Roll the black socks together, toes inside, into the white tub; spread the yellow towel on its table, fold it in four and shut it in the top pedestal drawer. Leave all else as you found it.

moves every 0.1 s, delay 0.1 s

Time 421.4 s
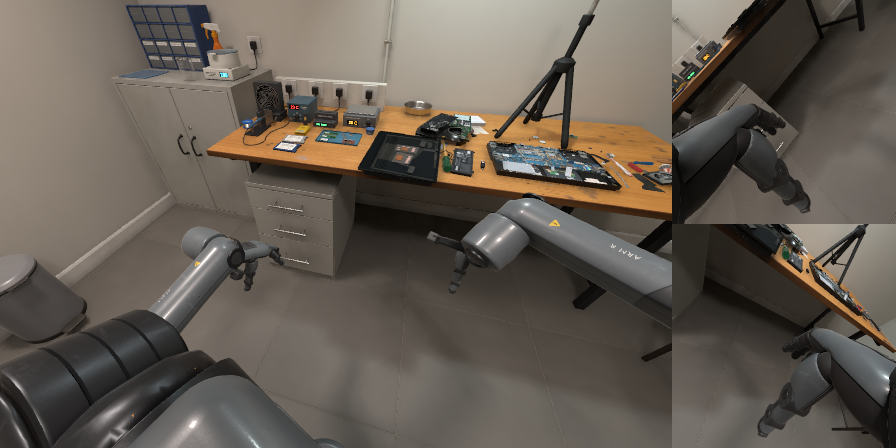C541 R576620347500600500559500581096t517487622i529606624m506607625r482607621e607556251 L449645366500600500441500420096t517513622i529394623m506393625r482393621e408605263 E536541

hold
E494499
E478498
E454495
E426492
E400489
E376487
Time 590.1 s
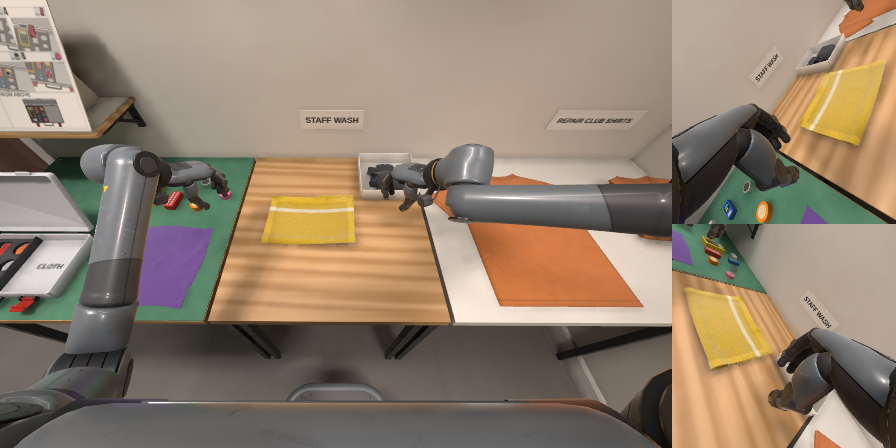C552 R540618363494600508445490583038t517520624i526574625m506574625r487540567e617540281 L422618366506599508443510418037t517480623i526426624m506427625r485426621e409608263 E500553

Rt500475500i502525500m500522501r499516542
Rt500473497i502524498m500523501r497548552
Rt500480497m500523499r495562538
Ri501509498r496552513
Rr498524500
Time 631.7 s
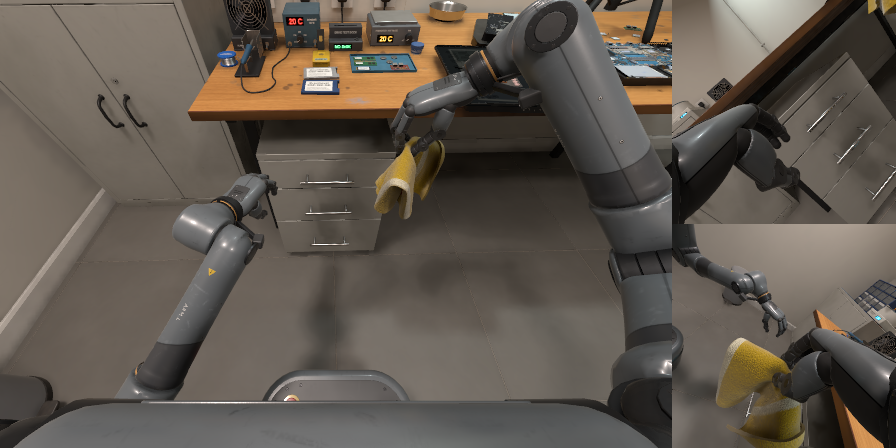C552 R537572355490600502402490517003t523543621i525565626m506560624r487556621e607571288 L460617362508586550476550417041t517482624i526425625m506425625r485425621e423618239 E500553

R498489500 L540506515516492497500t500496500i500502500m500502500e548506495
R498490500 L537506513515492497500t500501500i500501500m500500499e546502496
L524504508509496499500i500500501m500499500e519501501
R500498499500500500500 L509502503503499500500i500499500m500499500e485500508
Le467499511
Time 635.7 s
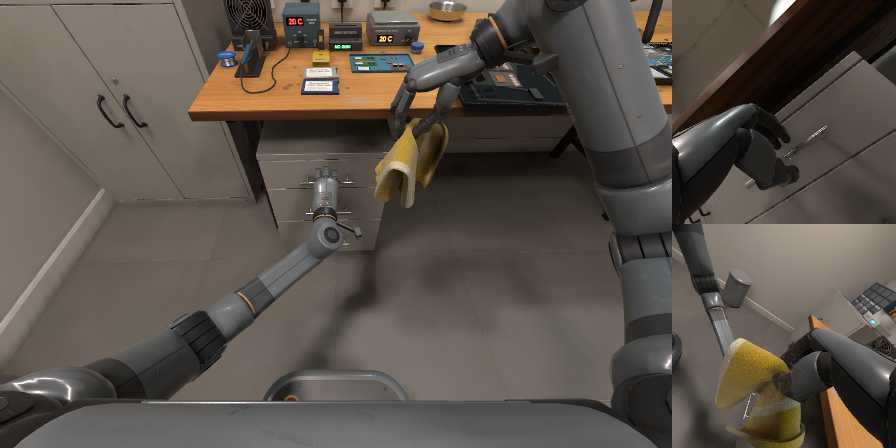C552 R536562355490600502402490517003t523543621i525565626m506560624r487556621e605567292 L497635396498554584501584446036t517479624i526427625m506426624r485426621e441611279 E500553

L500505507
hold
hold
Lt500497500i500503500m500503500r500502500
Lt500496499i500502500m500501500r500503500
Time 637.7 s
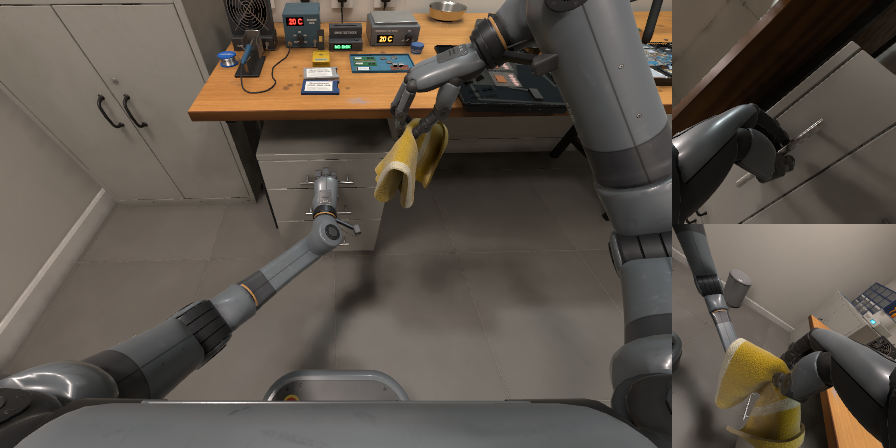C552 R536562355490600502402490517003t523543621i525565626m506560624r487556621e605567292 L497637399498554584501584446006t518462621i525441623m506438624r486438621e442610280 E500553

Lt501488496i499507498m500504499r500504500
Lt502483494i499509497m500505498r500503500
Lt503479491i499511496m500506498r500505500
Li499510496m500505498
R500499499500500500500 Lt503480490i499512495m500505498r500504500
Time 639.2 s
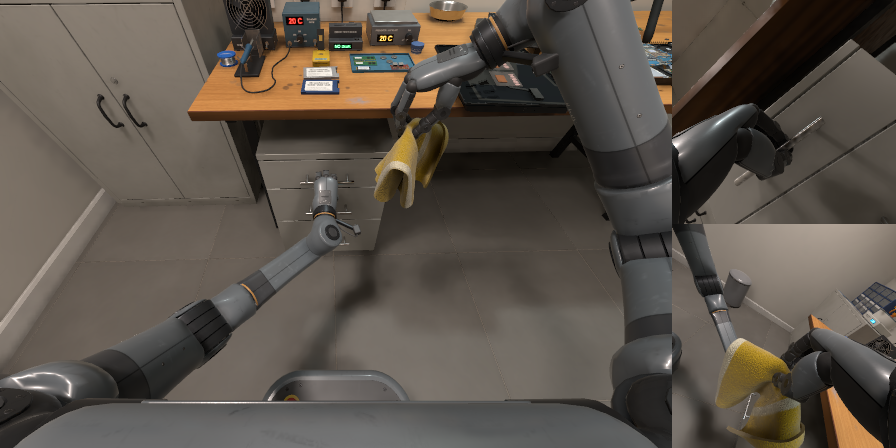C552 R536563355490600502402490517003t523543621i525565626m506560624r487556621e605567291 L497637398498554584501584446000t517457621i524446623m506446622r487444621e441610279 E500553

R500499498500500500500 L501497471t504475488m500506498r500505498
L502496461
L502497456
L501497456t504474487
L501497457
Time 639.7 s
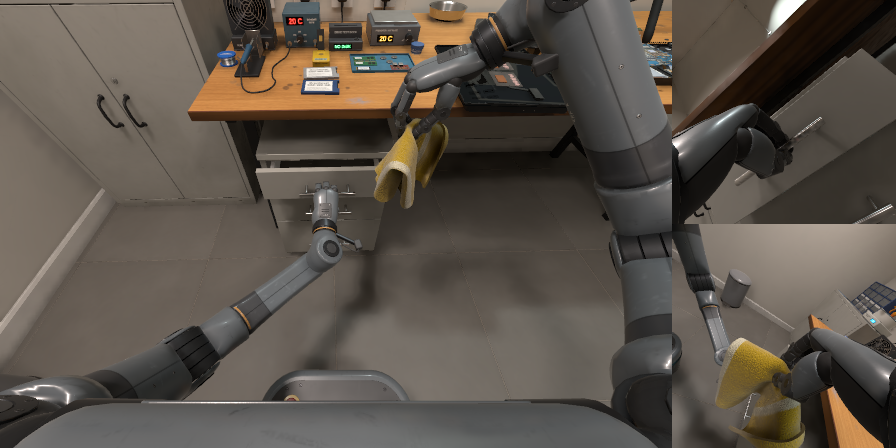C552 R536563355490600502402490518003t523543621i525565626m506560624r487556621e605567292 L497637384498554584501584446000t517457621i524446623m506447623r487444621e437615269 E500553

L501497457
L501497457
L501497456
L501497456
L501497457
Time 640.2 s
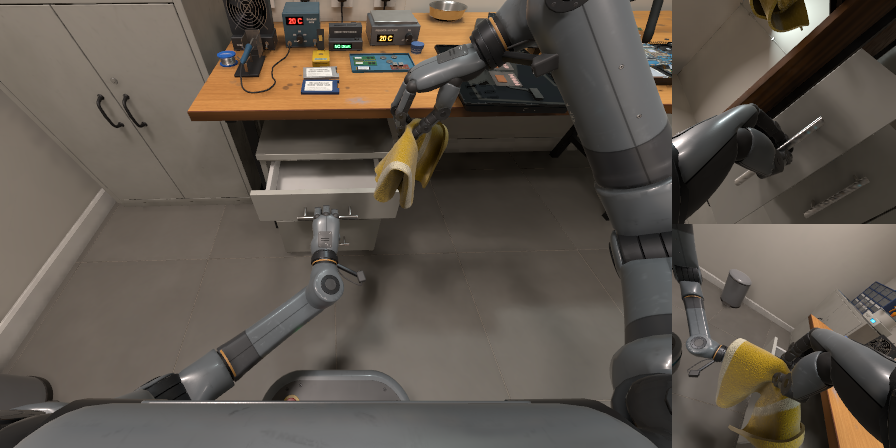C552 R536563355490600502402490518003t523543621i525565626m506560624r487556621e605567291 L498637361498554584501584446000t517457621i524446623m506447623r487444621e431619251 E500553

L501498457
L501498457
L501497457
L501498457
L501498458
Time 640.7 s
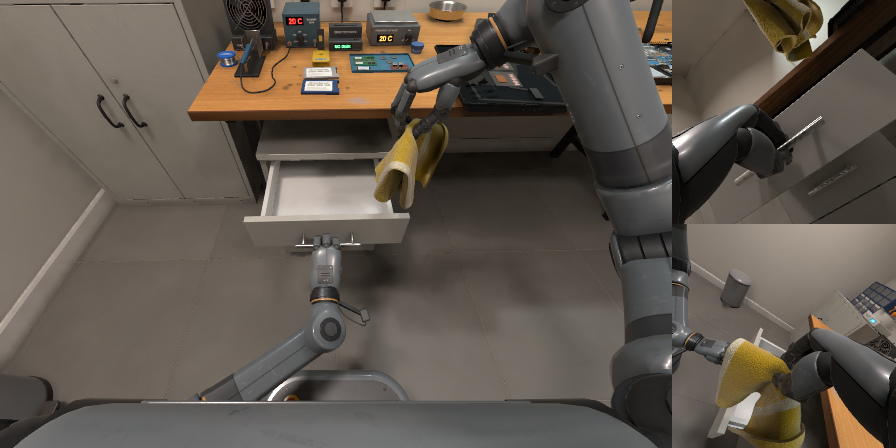C552 R536563355490600502402490518003t523543621i525565626m506560624r487556621e605567292 L498637339498554584501584446000t517457621i524446623m506447623r487444621e425619236 E500553

L501498461t505473486
L501497476
L500497491
Li499514494r500503499
hold
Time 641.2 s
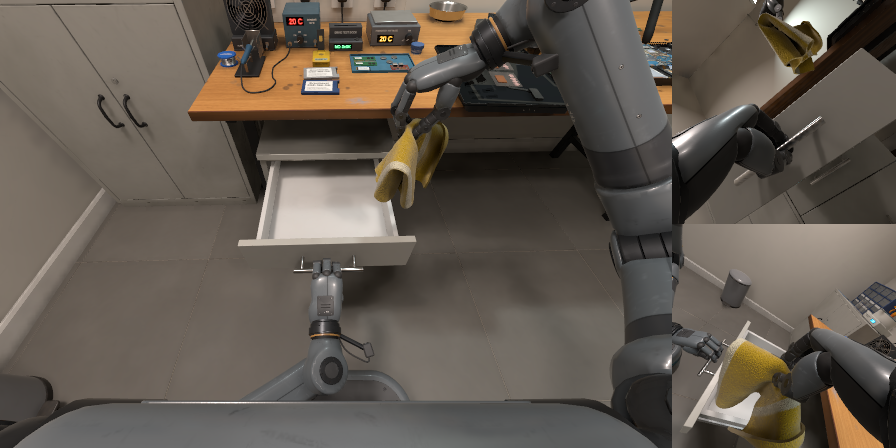C552 R536563355490600502402490518003t523543621i525565626m506560624r487556621e605567292 L498637324498554584501584446000t517456621i524447623m506448623r487445621e422617227 E500553

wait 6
Lt505472485
hold
hold
R482509503500499500500
R465518507500498499500
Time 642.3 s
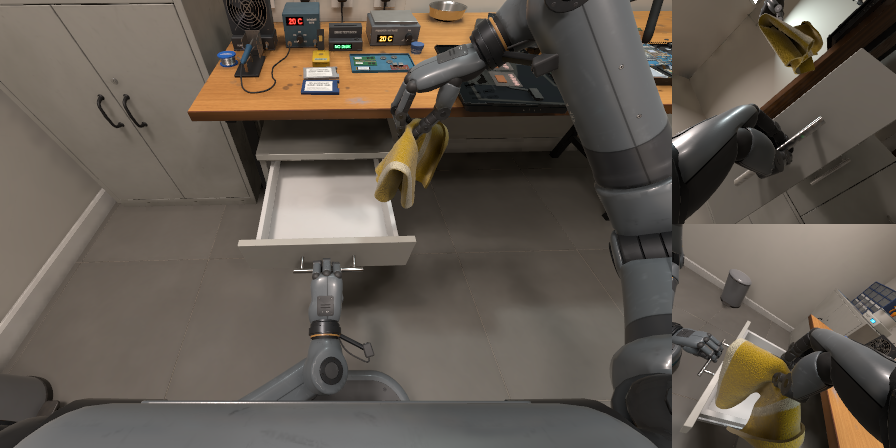C552 R535563355490600502402490518003t523543621i525565626m506560624r487556621e605567292 L498637324498554584501584446000t517457621i524447623m506449623r487445621e422617227 E500553

R457523509500498499500
R456523509500498499500
R456524509
R456524509501498499500 Lr500502499
R456524508501498499500
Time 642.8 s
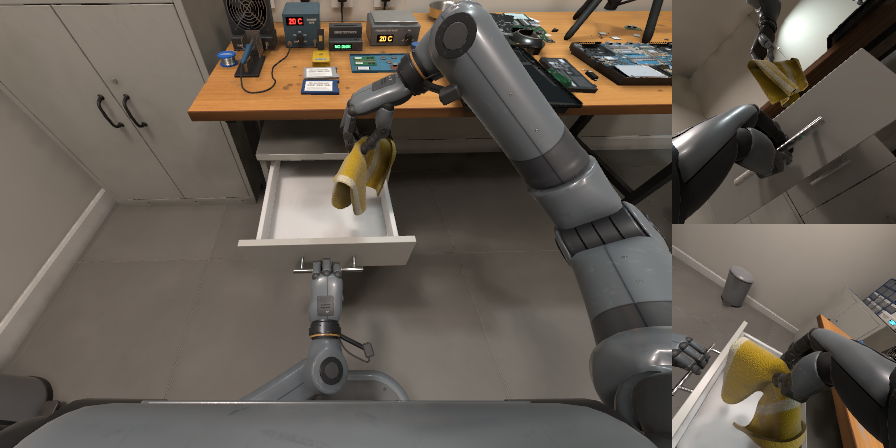C552 R512576360492600500401492514003t523543621i525565626m506560624r487556621e594570300 L498637324498554584501584446000t517457621i524447623m506449623r487445621e422617227 E500553

R455524509501498500500 Lm500504498
R455524509501498500500
R456525509501498499500
R455525509500498499500
R456524509500498500500
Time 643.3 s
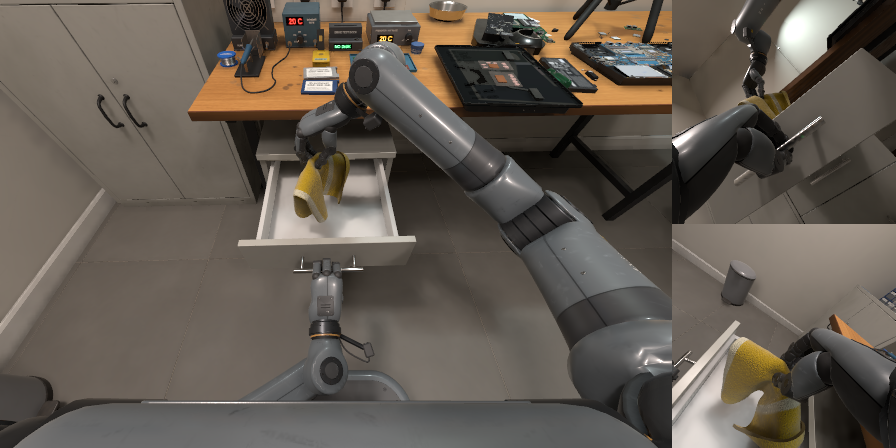C552 R488590366494600500401494511003t523543621i525565626m506560624r487556621e577573307 L498637324498554584501584446000t517457621i524447623m506449622r487445621e422617227 E500553

R459525508501498500500t498524488
R466527507501498499500
R481529505
R498530503501499501500r500499500
R515528501501500503500i498476491
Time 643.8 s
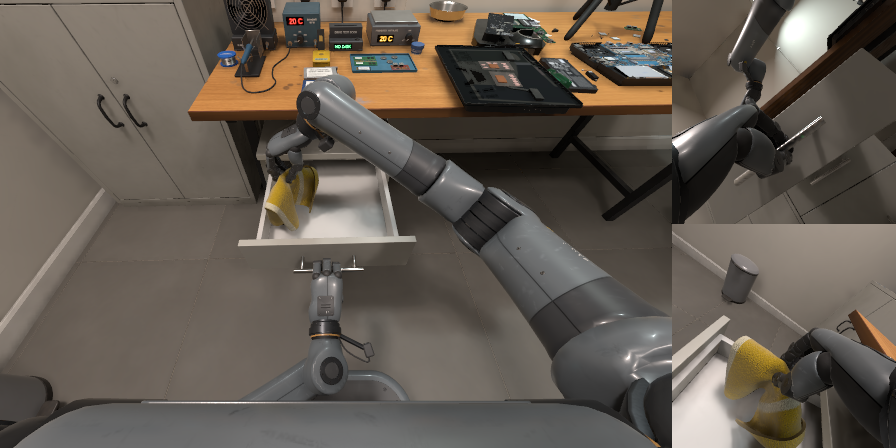C552 R472607370495600500400495507003t524543621i525565626m506560624r487556621e561575309 L498637324498554584501584446000t517457621i524447623m506449622r487445621e423617227 E500553

R525524500501500504500 Lt506472484i499513494
R530522500501500505500
R531521499500500505500
R531520499500500505500 Lt505472485
R530520500500499505500 Lr500502500
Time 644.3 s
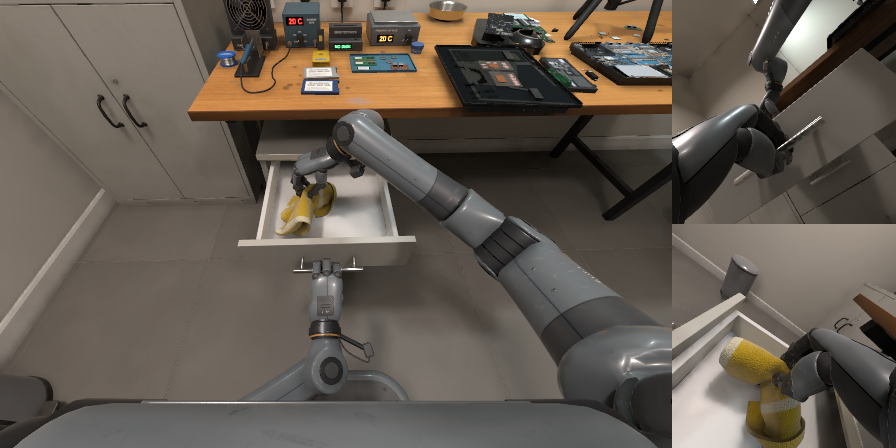C552 R487620369486599501401486508002t524544621i525566626m506560624r487555621e573585302 L498637324498554584501584446000t517457621i524447623m506449622r487445621e422617227 E500553

R530520500500499505500m500492496
R530520500501500505500
R529518499500500504500 Lr500503499
R527515499500500502500 Lt506472485
R524512500500500501500
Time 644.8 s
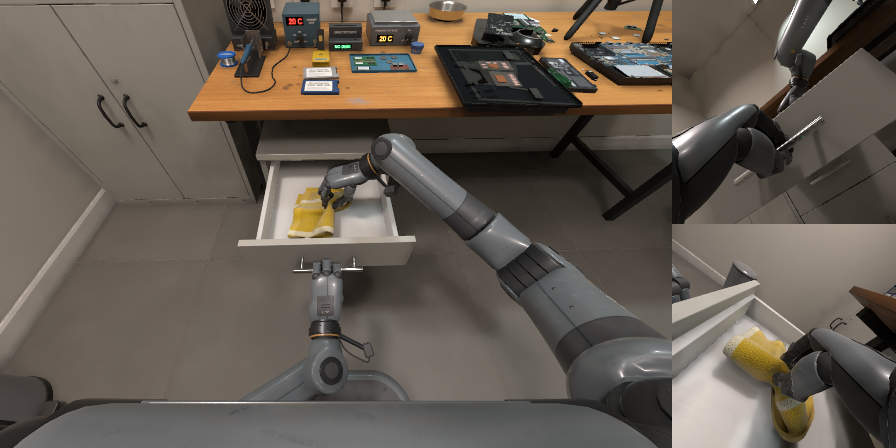C552 R501629369479598501403479507002t523544621i525566626m506560624r487555621e581590295 L498637324498554584501584446000t517457621i524447623m506449622r487446621e422617227 E500553

R522510500
R522510500e511499495 Li499513495
R520508499t498521490i498477492m500492497
R512504499t497515493i498481493m500494497
Rt496513495i499482495m500495498 Li499513494
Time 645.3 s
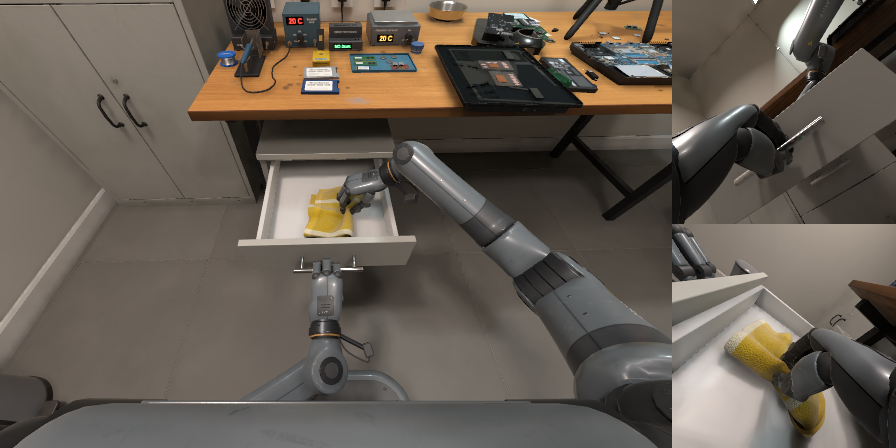C552 R513634369478598502403478508003t523544621i525566626m506560624r487555621e587591291 L498637324498554584501584446000t517457621i524447624m506449622r487446621e422617227 E500553

R500500500t495507497i499485495m500496498r500502500
Rt494497500i499491497m500499499r500504500
Rt494490502i500495499m500501500r499506500
Rt495490502i500497499m500502500r499506500
Rt496489501i500501499m500505500r499508500
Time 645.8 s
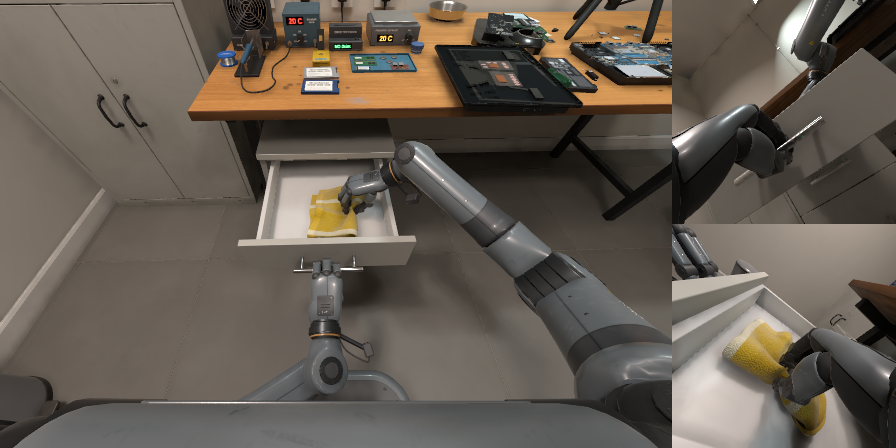C552 R513635369478598501403478508010t519536623i525563625m506561624r486559621e587591291 L498637324498554584501584446000t517457621i524447623m506449622r487446621e422617227 E500553

Rt497491500i500502499r500505500
Rt498493500i500503499m500504500
Rt500497500i500503500m500504500r500502500
Rt501499500i500504500m500505500r500503500
Rt501499500i500504501m500505500r500505500
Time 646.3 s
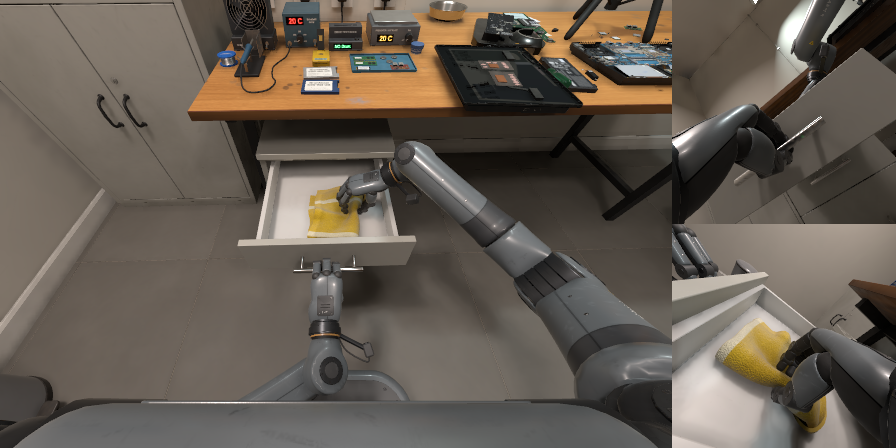C552 R513635369478598501403478507025t516525624i525566624m506567624r486566621e587591291 L498637324498554584501584446000t517457621i524447623m506449622r487446621e422617227 E500553

Rt501497500i500505500r500505500
Ri500503500
Ri500502500
R501498499
R505491499
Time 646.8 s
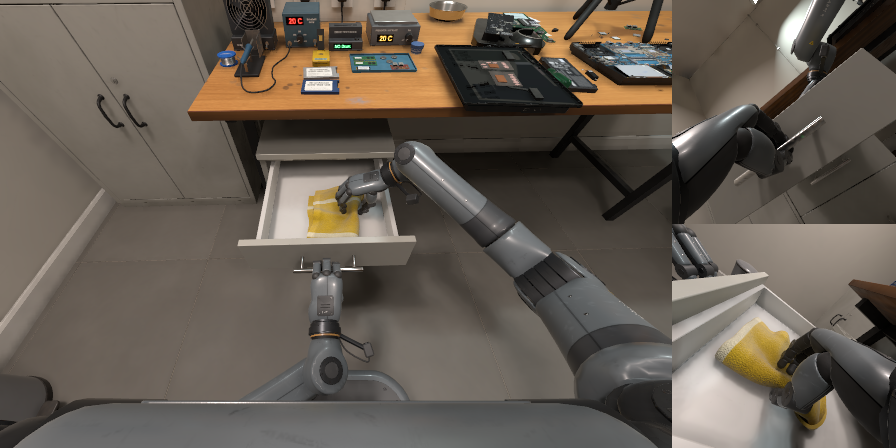C552 R513634369478598501403478507032t517522623i526571624m506571624r485571621e587591291 L498637324498554584501584446000t517457621i524447623m506449622r487446621e422617227 E500553

R508483500
R508474500500500498500
R506467500500500496500
R502458500500500494500 Lt506471484
R500451499499500492500
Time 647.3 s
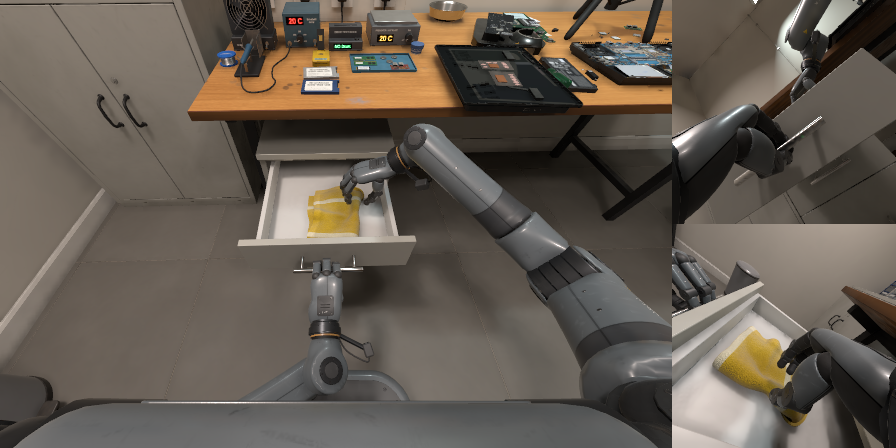C552 R516619369484599501402483508032t517522623i526571624m506571624r485571621e591585293 L498637324498554584501584446000t517457621i524447623m506449622r487446621e422617227 E500553

R503449497499501492500
R510451495500504493500t500499500i500501500m500501500r500502500
R523462489500508496500
R536475483500512498500t500498500i500502500m500502500r500502500
R544484480500515500500t500498500i500502500
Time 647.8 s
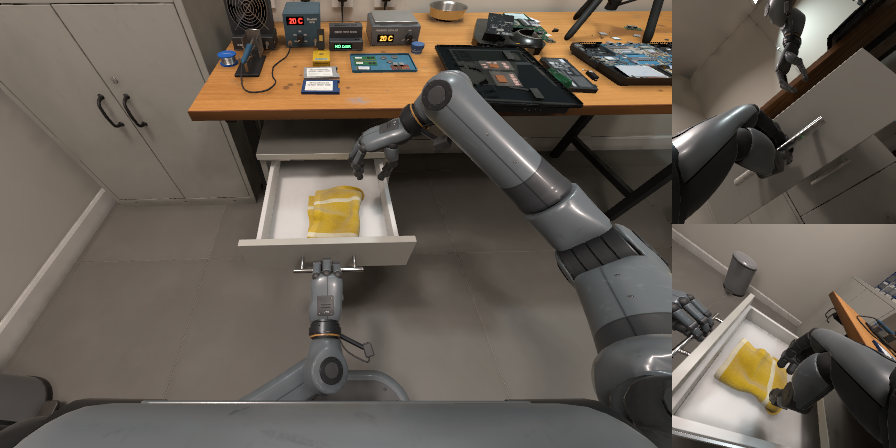C552 R527597365494600502402494519034t517522623i526572625m506572624r485573621e600576292 L498637324498554584501584446000t517457621i524447623m506449622r487446621e422617227 E500553

R546488479500516501500t500497500i500503500m500503500r500502500e538494461
R546490479500515502500i500502500
R546490479500515502500t500497500i500502500m500503500r500503500
R546490479500515501500r500502500
R545490479500515501500t500498500i500502500m500502500r500502500
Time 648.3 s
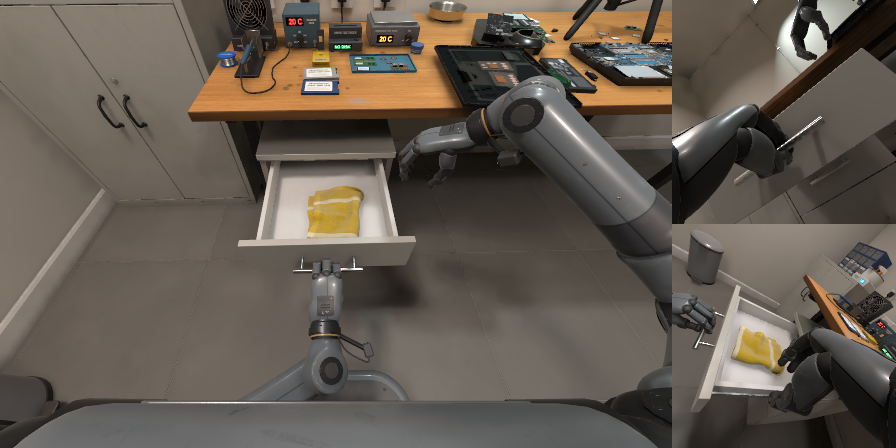C552 R549592355492600505411491545040t517518623i526575625m506576624r485576621e616574273 L498638324498554584501584446000t517457621i524447623m506449622r487446621e422617227 E500553

R542490480500515501500
R538491482499513500500t500499500
R523495489499507500500
hold
hold
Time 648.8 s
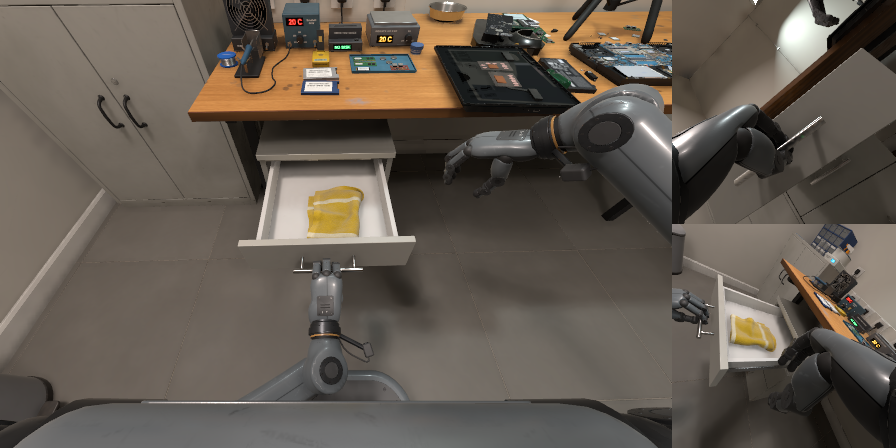C552 R567588346492599506422490562043t517517623i526577625m506577624r485577621e624569252 L498638324498554584501584446000t517457621i524447623m506449622r487446621e422617228 E500553

hold
R500499500 L499497517e504503507
L499498535e508506517
L499497545t504474487i499515493m500504498r500504498e510506525
L499496546t504474487r500503499e510504527
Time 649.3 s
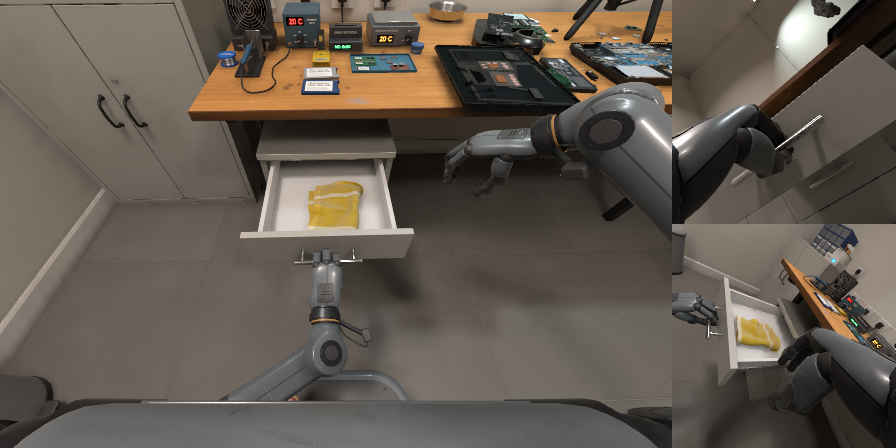C552 R567588347492600506422490562044t517517623i526577625m506577624r485577621e624569253 L498638336498554584501584446000t517456621i524448623m506449622r487449620e425619234 E500553

L499496545e509503528
L498496544e509502528
L498497544t505473486r500501500e509501529
L498497544e510499530
L498496545e510497531
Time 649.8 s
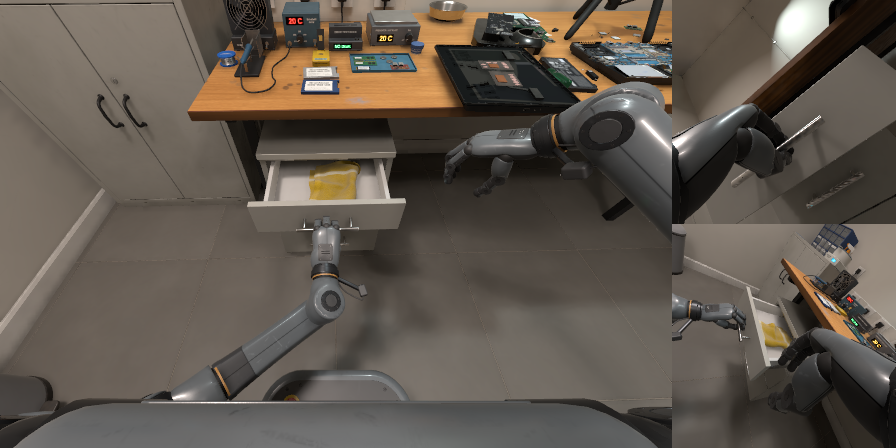C552 R567588347492600506422490562044t517517623i526577625m506577624r485577621e624569253 L498637358498554584501584446000t516457621i524449623m506450622r487451619e429619247 E500553

L499497545r500501500e510495532
L499496544e511494532
L498496544e511492532
L498496543r500501499
L499496541
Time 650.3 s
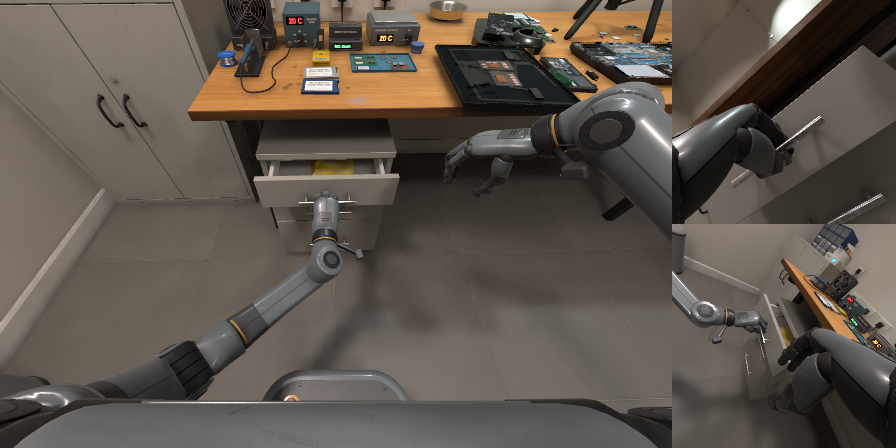C552 R567588347492600506422490562044t517517623i526577625m506577624r485577621e624569253 L497637382498554584501584446000t516457621i524449623m506450622r487452619e436617265 E500553

L499496531
L499496521
L499496515
L499496515
L499496515
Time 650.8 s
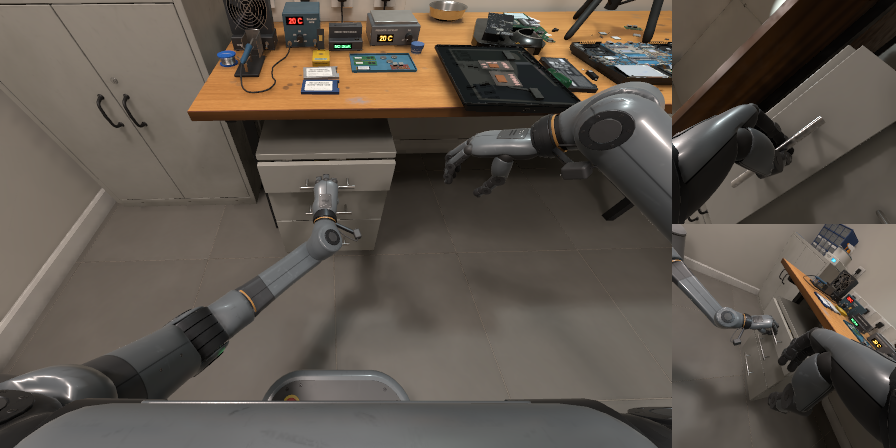C552 R567588347492600506422490562044t517517623i526577625m506577624r485577621e624569253 L497638396498554584501584446000t516457621i524449623m506450622r487452619e440611278 E500553

L500496513
L500496505
hold
hold
hold
L500496500t505473487
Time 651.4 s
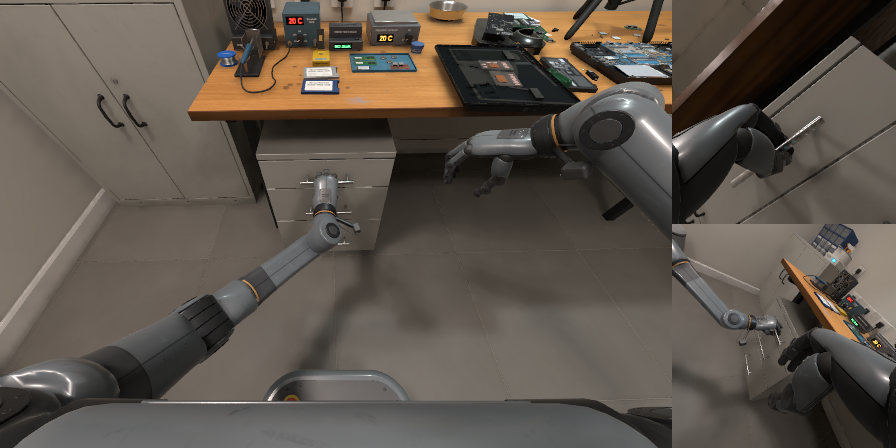C552 R567588347492600506422490562044t517517623i526577625m506577624r485577621e624569253 L497638401498554584501584446000t516457621i524449623m506450622r487452619e443609282 E500553

L500496499t504481491i499509496m500501499r500497501
Lt502498499i500497500m500494501r500495501
L500496498t501506501i501493501m500493502
L500497497t501513502i501488502m500491502r499488501
L500500496t501508502i501493502m500495502r499492501
L499502496t501511501i501492501m500492501r499490501
L499503496t500502500i500498500m500496500r500496501
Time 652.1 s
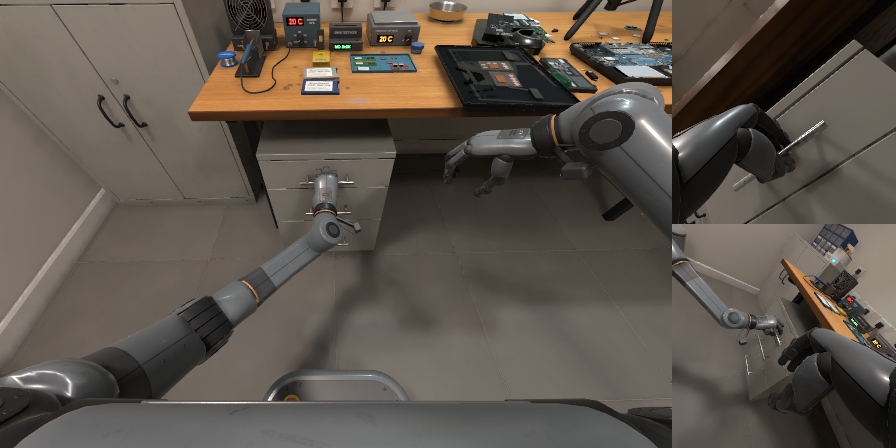C552 R567588347492600506422490562044t517517623i526577625m506577624r485577621e624569253 L497636400498553585501585447012t517468624i525439625m506441624r486441620e442609282 E500553

L499502497t500505500i501493500m500492500r499492500
L500500496t500506499i501491500m500491500r499490500
L500494488
L500487480
L498484475500501500500
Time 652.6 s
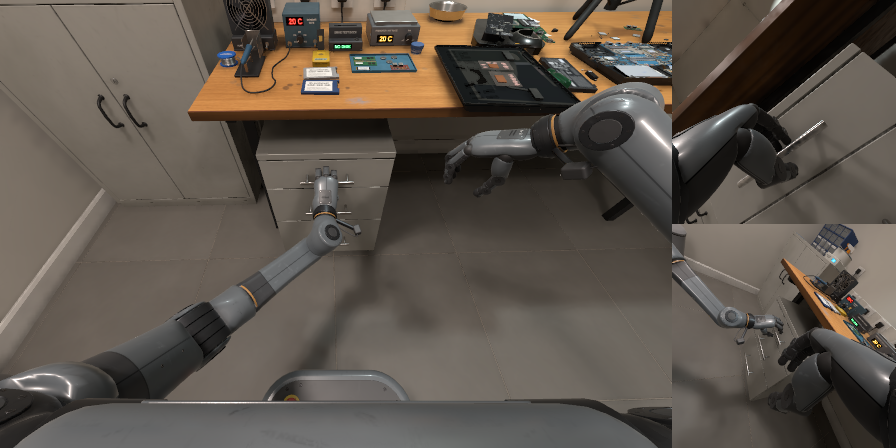C552 R567588347492600506422490562044t517517623i526577625m506577624r485577621e624569253 L497635397498554584501584446031t517477623i526429625m506430625r485429621e441611278 E500553

L496483474
L489483471498502500500e479508473
L481482469496503500500
L474482468495504500500
L469482469495504501500
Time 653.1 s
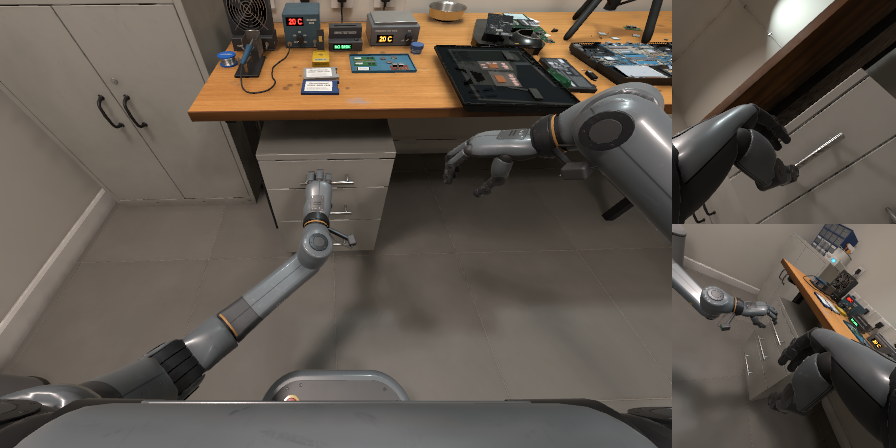C552 R567588347492600506422490562044t517517623i526577625m506577624r485577621e624569253 L492626382501557582499582443034t517478623i526428625m506428625r485428621e430616263 E500553

L467482469495505501500
L467482469495505500500e464492468
L467482470495505500500
L468483470495505501500
L468483470495505501500
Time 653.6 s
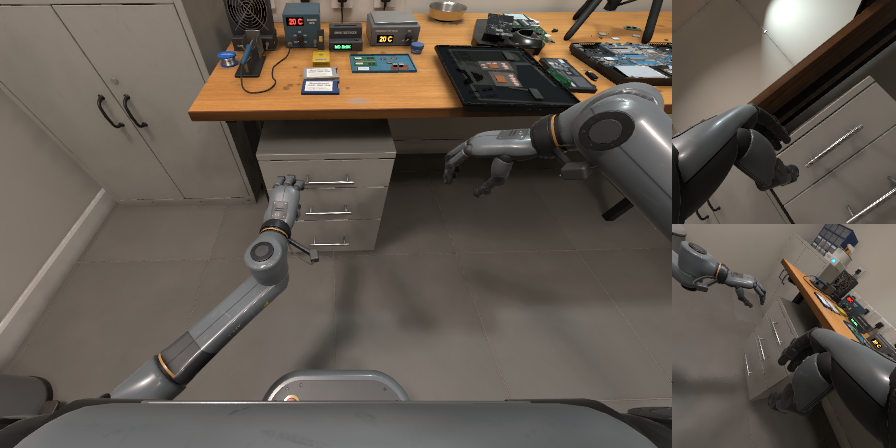C552 R567588347492600506422490562044t517517623i526577625m506577624r485577621e624569253 L473616363509566575492575435034t517478623i526428625m506428625r485428621e408611241 E500553

L468483470494505500500e458469474
L470483471494504500500e460465476
L474485475495503501500e468467477
L485492485498502501500e482479486
L495498495e494492495
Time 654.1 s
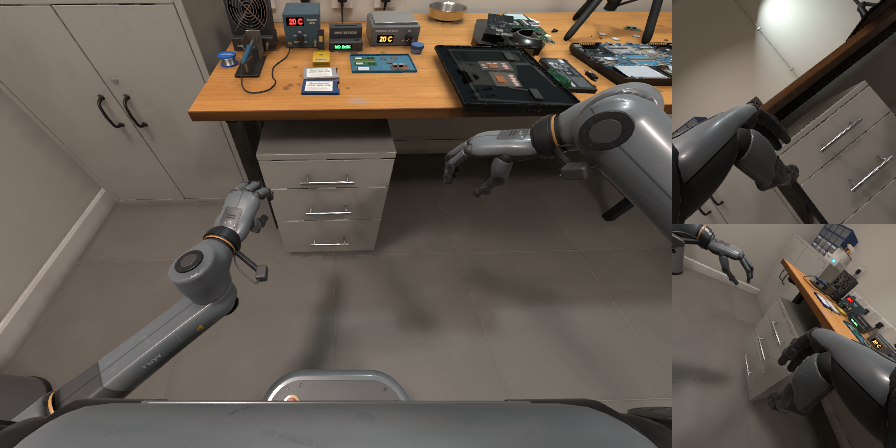C552 R567588347492600506422490562044t517517623i526577625m506577624r485577621e624569253 L458608348513573567486569429034t517478623i526428625m506428625r485428621e391597230 E500553

L499500500500500500500e499499500
Le500500501
hold
hold
hold
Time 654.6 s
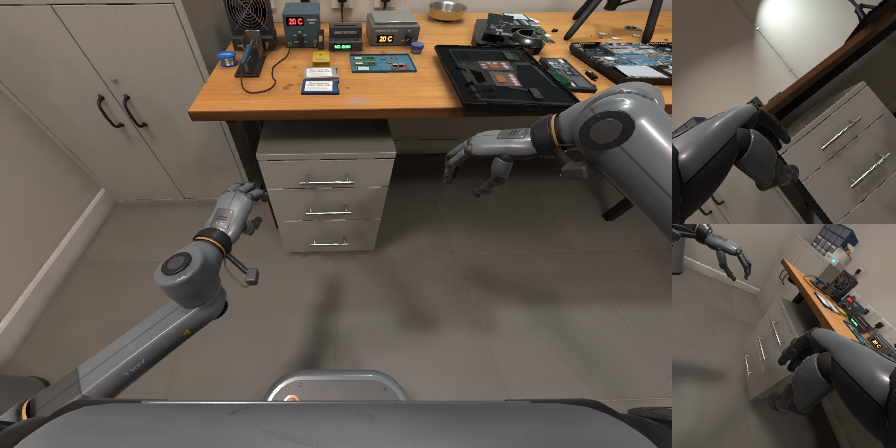C552 R567588347492600506422490562044t517517623i526577625m506577624r485577621e624569253 L457608347514573567485568429034t517478623i526428625m506428625r485428621e389595229 E500553

hold
hold
hold
hold
hold
